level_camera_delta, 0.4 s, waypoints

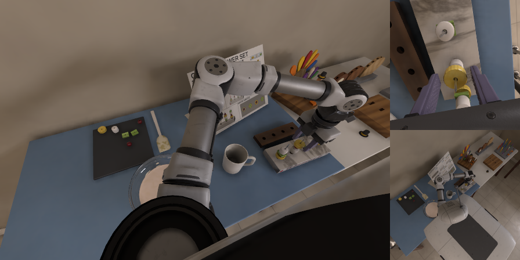R 400 501 332, 0 100 1, 34 1 -94, 47. Base. Head -22 52. Camera 606, 0 79 61, 100 0 0

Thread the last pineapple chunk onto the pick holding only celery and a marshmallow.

R500488500500499500500 B499500500
